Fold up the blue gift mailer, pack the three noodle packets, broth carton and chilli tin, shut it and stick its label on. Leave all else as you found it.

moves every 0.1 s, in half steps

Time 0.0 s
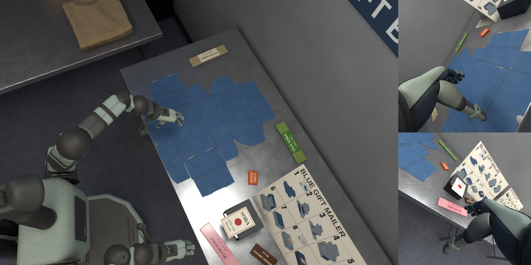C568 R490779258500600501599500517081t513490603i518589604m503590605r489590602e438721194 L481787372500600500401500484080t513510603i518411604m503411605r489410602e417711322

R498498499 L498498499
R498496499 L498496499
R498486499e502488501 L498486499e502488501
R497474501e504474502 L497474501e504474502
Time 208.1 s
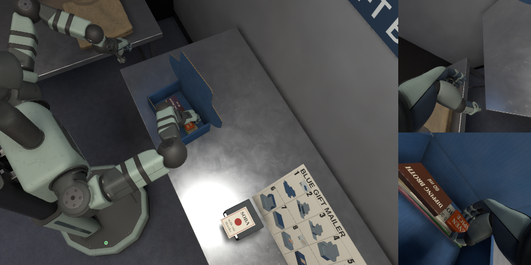C568 R498812389500600500584500555040t512510604i518563605m503563605r489563602e486725321 L427792459500600500460500408059t513497605i518425605m503425605r490424602e360712444

Rt500495500i500512500m500513500r500509500
Rt500499500i500505500m500512500
Rm500502500
Rm500497500
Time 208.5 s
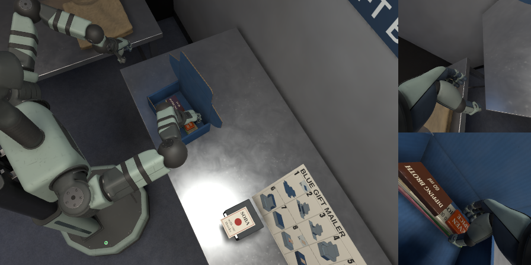C568 R499813389500600500584500555056t512506604i518573605m503576605r489571602e486725321 L427792459500600500460500408059t513497605i518425605m503425605r490424602e360712444

R497478496i500499500 L515486478506510496500
R495442496 L545466448518528491500
R490418489504496497500 L566450427525540485500
R480414477509488495500 L568446422524544483500
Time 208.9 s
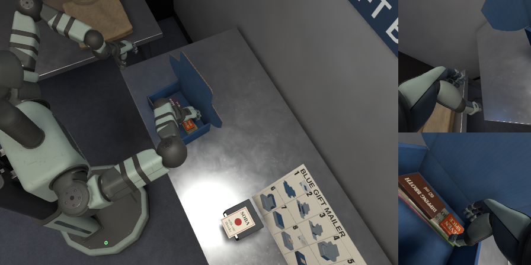C568 R497802389501600501583499556053t512507604i518572605m503572605r489572602e486717318 L436785451507599510444512418059t513497605i518425605m503425605r490424602e364708442

R472434462518476491500 L565450425522542482500e520490494
R459464443531462486500e536500378 L560454431520538481500
R450490428538454485500e542540343 L556460438516536481500
R450512429534462490500e530566350 L553462441513534482500
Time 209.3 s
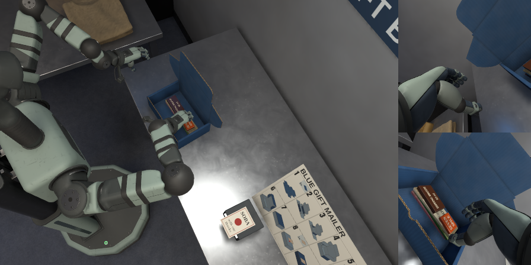C568 R489793378507597522565479573053t512507604i518572605m503572605r489572602e492716293 L450775436525595520426532441059t513497605i518425605m503425605r490424602e367706441

R451528441528470493500e513584371 L548464445512532484500
R450540447522474495500e499598386 L547464447511532481500
R447550444519476498500e486606400 L553460441509536477500
R450552443518480500500e477592423 L559456433508542475500
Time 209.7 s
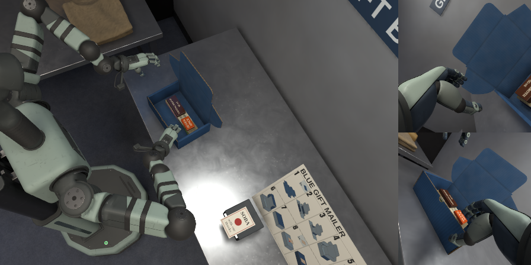C568 R478801366505592540548463580053t512507604i518572605m503572605r489572602e493735268 L462767424543588519420547464059t513497605i518425605m503425605r490424602e367709442

R471534459512488497500 L565450429509544471500
R492514485 L561452436507540472500
R498506499 L538472463502526481500
hold
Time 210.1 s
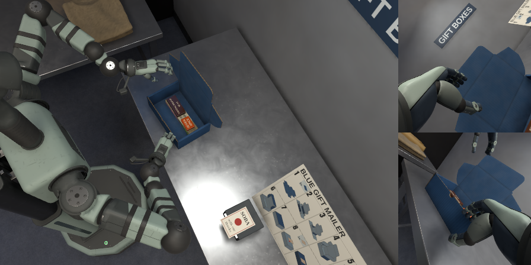C568 R475805361504589545543458580053t512507604i518572605m503572605r489572602e490742262 L475758411562578509423563489059t513497605i518425605m503425605r490424602e368714444

hold
hold
L497498496
hold
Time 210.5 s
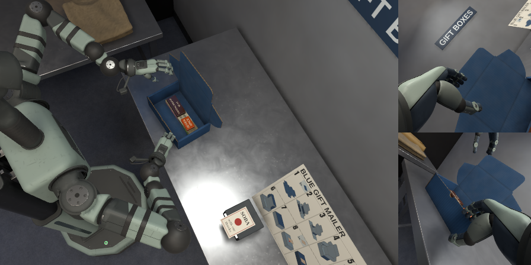C568 R475805361504589545543458580053t512507604i518572605m503572605r489572602e490742262 L475758411563577509424564489059t513497605i518425605m503425605r490424602e368715444

hold
R497500501
hold
hold
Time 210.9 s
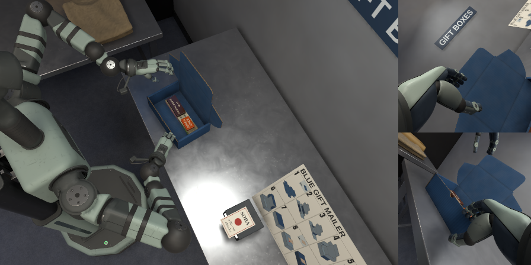C568 R475805362504589545543458580053t512507604i518572605m503572605r489572602e490742263 L475758411563577509424564489059t513497605i518425605m503425605r490424602e368715444

hold
Lt504498500i500497500m500499500
Lt526483499i501487498m500491501r499497500
Lt544461489i502471490m500473498r498486499
Lt543442473i504463481m500461491r497472494
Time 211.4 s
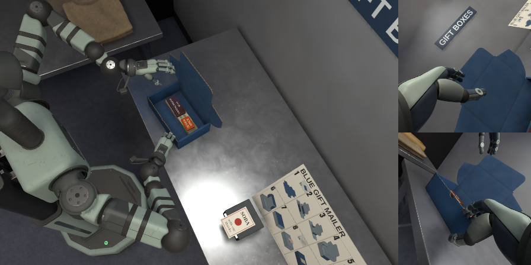C568 R475805362504589545543458580053t512507604i518572605m503572605r489572602e490742263 L475758411563577509424564489055t547475602i519406601m503408606r489416602e368715444

Lt517435461i504469480m500461484r496461482
Lt492448466m500472483r497470482
Lt484469479i501491491m500487490r498483487
Lt489488492m500493493r499493493
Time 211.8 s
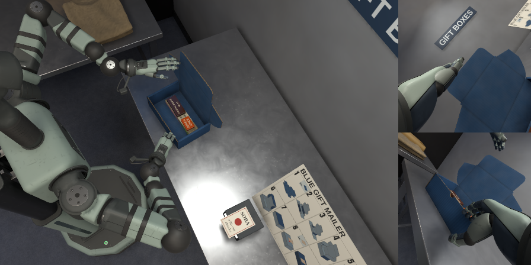C568 R475805362504589545543458580053t512507604i518572605m503572605r489572602e490742263 L475758411563577509424564489025t551415563i522381583m503374589r485380584e368715444

Lt494496498i500498498
Rt504502501i500503500
Rt525515500i501510499m500508501r500504500
Rt543535489i503531491m500524501r499515499
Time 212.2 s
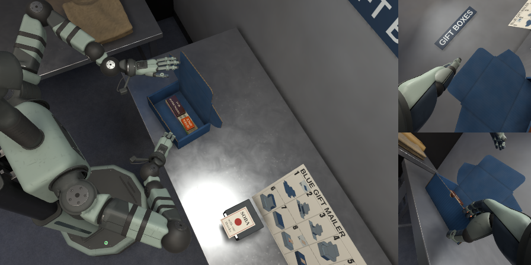C568 R475805362504589545543458580052t526513606i518578605m503576606r489574602e490742263 L475758411563577509424564489025t547413562i522379581m503371586r485378582e368715444

Rt543554474i504539483m500542492r498534492
Rt519562462i503531483m501543484r497539487
Rt494551465i502520484m501532481r497531485
Rt486530479i501510490
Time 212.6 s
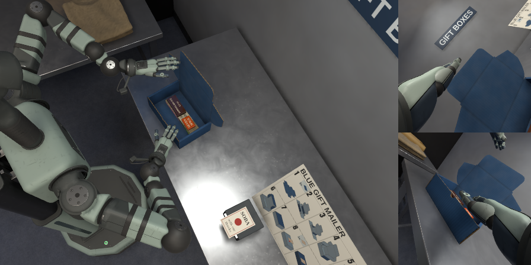C568 R475805362504589545543458580028t556579567i522616586m504623591r486614589e490742263 L475758411563577509424564489025t547413562i522379581m503371586r485378582e368715444

Rt492512491m500508493r499508493
Rt496504498i500503497r499506494
R490510511t496503499 L518500504
R480528533t495502501 L556498513
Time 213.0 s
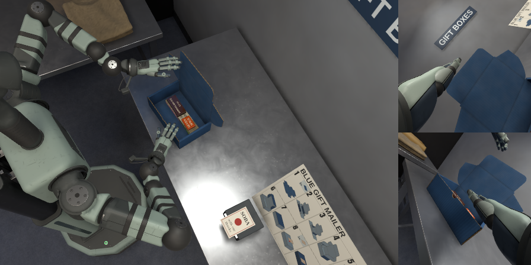C568 R473807363504589545543458580026t549587562i522621581m504629586r485621582e491743264 L478758411563577509424564489025t547413562i522379581m503371586r485378582e370715444

R481536540t497501500 L582498519
R486532529500498500500 L585498521
R489528513 L564502515
R493522501 L528510502
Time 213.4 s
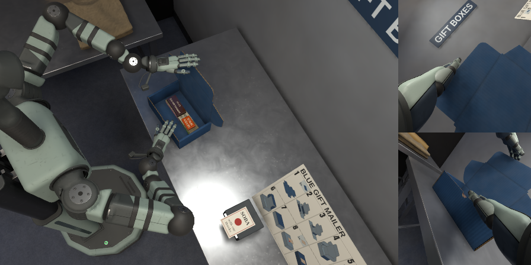C568 R471815369503589545542458580025t547587563i522621581m504629586r485622582e492750274 L495759415563577508423563489025t547413562i522379581m503371586r485378582e383714440

R495520497 L505518498
R496520500 L497522501
R497518501 L497518501e506518501
Rm500501499 L497510501i500501500e502512501
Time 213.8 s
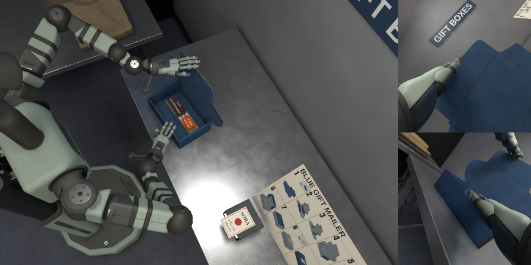C568 R471817369504589546542456580027t547587563i522622579m504630585r485624580e492753276 L495762415564577509424564489026t547413562i523378579m503371586r485378581e384717440

R497510496i501498503 Li500501501e502508501
Li500502503
Ri500497504m500499501 Li500501502
R497512496i500496504 L491506496i500503504
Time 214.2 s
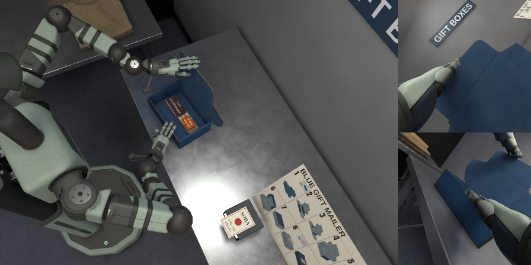C568 R471817369505588547542456579027t547587563i523623579m504631583r485624579e492753276 L495762415564576509424564489026t547413562i523376578m503371585r485378581e384718440

R497518496r500497503 L478508485i500505505r500501502
R497520496i500496505m499498502 L467512480
R497518496i500496505m499497503r500495505 L462516477i500505506
Ri500496505m499496504r500497504 L462524477i500506506r501502502
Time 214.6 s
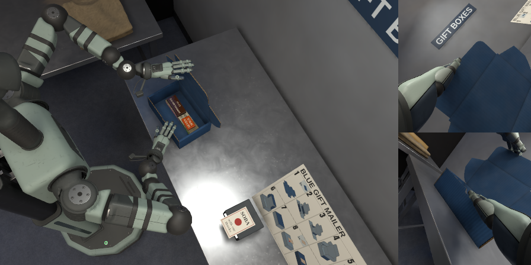C568 R471818369505588547542455579027t547587563i523623578m504630584r485623580e491754276 L488762410565576509425565489025t547413562i523378580m503371585r485377581e381717441

Ri500494507r500496505 L460536477i499506506r501503503
Rm499497503r500496505 L462550477i499506506
Ri500493508m499498502r500496505 L466566479i499507506r500501501
L474578485i499507506e506544505
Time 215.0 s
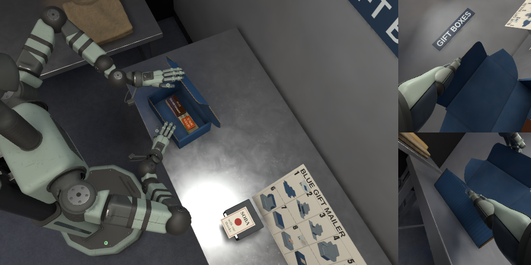C568 R471818369505588548542455579026t547587563i523623579m503628586r486623580e492754276 L480769405565575509426566490026t547413562i523378580m503371585r486378581e379721443

Ri499493508r499496505 L484582492e510552503
R497516496494500504500i499492509 L491570496i498506504
Rr499495506 L494564499i499503501
Ri499492509r499494507 L499560502i499501500
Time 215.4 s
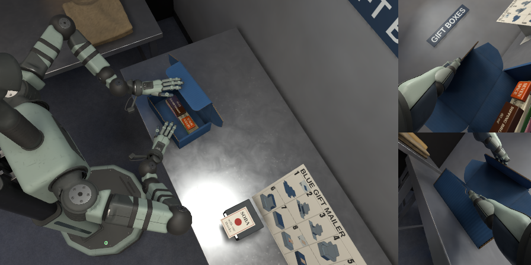C568 R471818370505588548542455579025t547587563i523622580m503628586r486623581e491754276 L479783404564576509424565490024t547413562i523381581m503371585r486377581e382731443

Ri499491509m500500502 L505554507i498502503r499501501
L508542506i499499499
Rm500499502 L503524504i500499501m500501502
Ri499492508r499495505 L496490500i501498499
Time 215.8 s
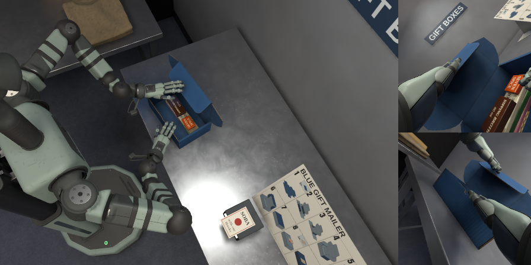C568 R471817370505587548542454578025t547587563i523620581m503629586r486621583e492754276 L480789405564576509424565490026t547413562i522380582m503369583r485375578e385736442

Ri499492508m500497504 L489448495m501503504r499504505
L481418502m501504504r499505506
L473412518m500502502r499505505e439438513
Rm500496504r499498503 L459428536487502498500r500501501e413462514
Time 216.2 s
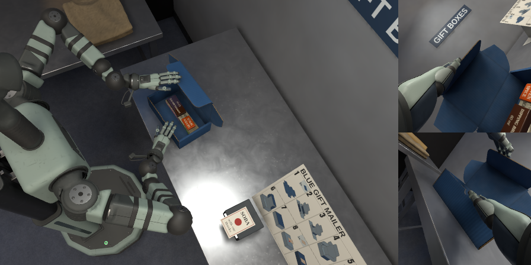C568 R471817370505587548542454578025t547587563i522620582m504630585r485620584e491754276 L475772407564577508424564489024t547413562i523380581m504372587r485381584e377725444

Rm500495505r499498502 L439462548469504496500m500499499r501499498e385496518
Rm500496504r499498502 L427486556452506493500m500499499r501497498
Rm500499500 L423498559443510490500
L429502557436510490500
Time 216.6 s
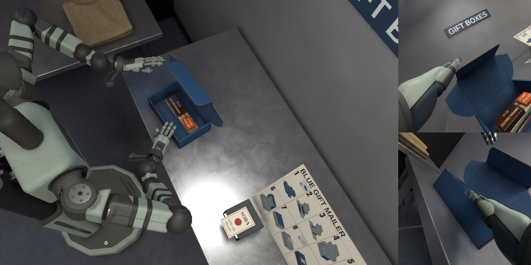C568 R471817370505588548542454578024t547587563i522620581m504627587r485621583e491754276 L459769419568570476427561469025t547413562i523380581m504371586r485378582e349728446

Rm500500499 L438504555435510493500r500500499
Rm500499501 L458508551432512499500r500499498
L482514551429514506500
Ri500492509m500501500 L499518553426516511500r500499499
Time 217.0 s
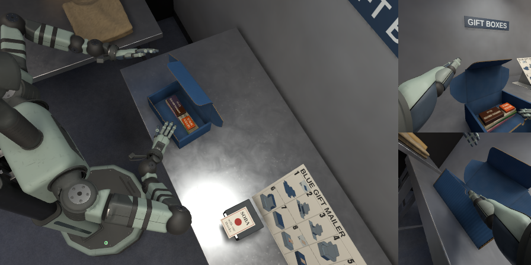C568 R471817370505588548542455579024t547587563i522621581m504627587r485621582e491754276 L452770430563548439422538450025t547413562i523380581m504371586r486379583e337732444

Rm500501500 L506518556425516513500r499498498
Rr499498503 L508518562428516512500r500499498
Rm500501500 L511518565428516512500r500498498
R496520494 L531522546442512510500
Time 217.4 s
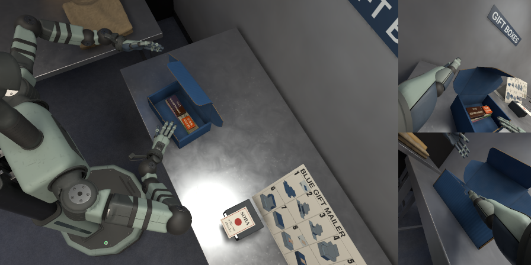C568 R471817370505587548542454578026t547587563i523621581m504630584r485623581e491754276 L454774443551513415414502449025t547413562i523380581m504371586r486379583e348737446

Ri499491509r500497503 L563524512468506507500r500499498
Rm500497503r500496504 L568516477486502502500r500499498
Rm500497503 L547508449e527512500
Ri499493507m500496504 L508500433
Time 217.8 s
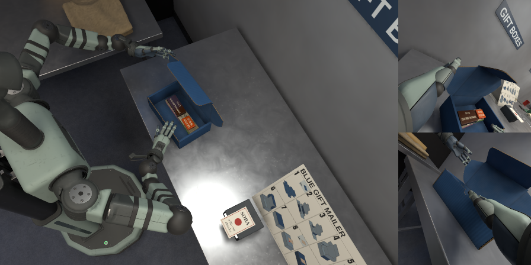C568 R471817370505587549542454578026t547587563i523620582m504630584r485620583e491754276 L465777436549504413413495451025t547413562i523380581m504371586r486379583e360743446

Ri499493507m500496504 L469498430r499498498
Rm500498501r499499502 L458498427
Ri499493507m500495504 L470498419r500500499
Rm499498501r499499501 L496498416r501502502
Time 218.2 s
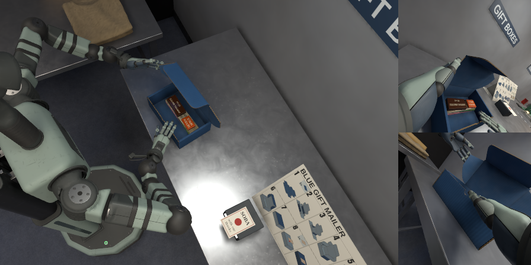C568 R471817370506587549542454578025t547587563i523619583m504629586r485623581e491754276 L458776420550505413414495450025t547413562i522379581m504370585r484378581e352740447

Ri499494506m499495504r500497504 L524500418r502501501
Rm499499499r500495506 L550500428i500501501
Ri499495505m500495503r500497503 L568498446i500500501r501499497
Ri499496504m500499498r500495505 L561498465r500501500
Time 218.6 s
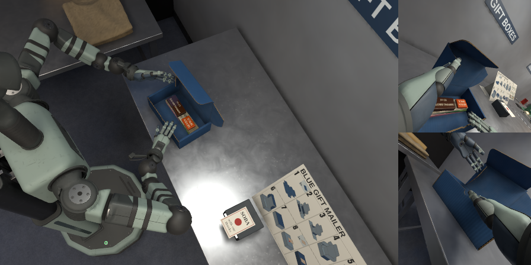C568 R471817370506587548542454578023t547587563i522619583m503627588r485623581e491754276 L469776407550504413413495450026t547413562i522379581m504369583r486380585e362741447

L532500484m500504505
Ri499496504m500502497r499497503 L488500506i500500499m500504504
Rm500502499r499494506 L445500527r499496495
Rm500502500r498496503 L424500552i500500499m500502502e420496501
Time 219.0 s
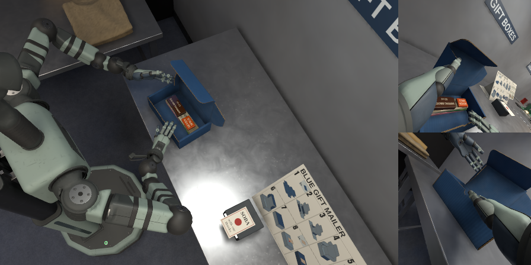C568 R471817370506587548542454578024t547587563i522619583m503628585r486623580e491754276 L463777410549505413413495450023t547413562i522381583m504374588r486382587e361741447

Ri499497503r498494506 L426498576i500501500
Rm500500501r498496503 L448500566m500499499
Rr499493506 L478500532i500501500m500498498
Rr499496503 L499500506i500497496
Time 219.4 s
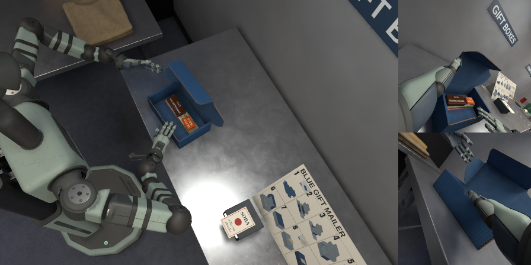C568 R471817370506588548542454579025t547587563i522619582m503629586r485623580e491754276 L454776421549504413413495451022t547413562i522384587m504372587r485381585e349740446

Ri500497503r500493506
Rr499495503 Lm500499499
Rr499493505
Rr499495503
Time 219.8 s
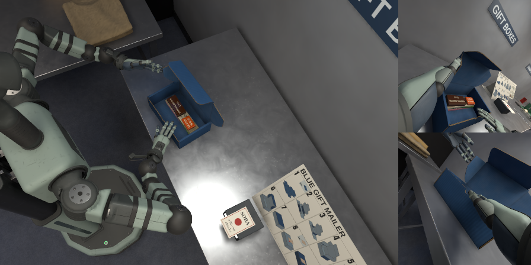C568 R471818370506588547542455579026t547587563i522622579m503630584r485619583e491754276 L454777421549505413413495451023t547413562i522382585m504371586r485381585e349740446

Ri500496505r499497501 L500500500
Rr499500499
Rm500498503r499500500
Rm500497504r499501499
Ri499494507r500500501
R496510494i499493508m500494506r500501500
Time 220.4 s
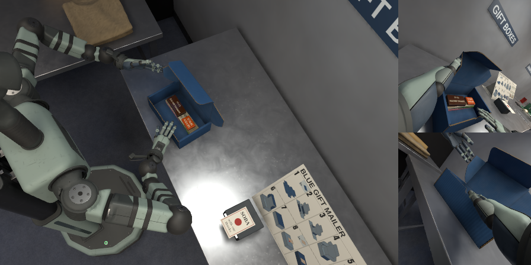C568 R471818370505588548542455579027t547587563i523623579m504631583r485620582e491754276 L454777421549505413413495451024t547413562i522382585m504371586r485381585e349740446

R496482494m500495506r500500502
R501452489497498505500i499493508m500496505
R519444474509502518500i500494506m500499501r501499502
R534454452522506533500i500502498m500501499r501501500 L494502490506500501500
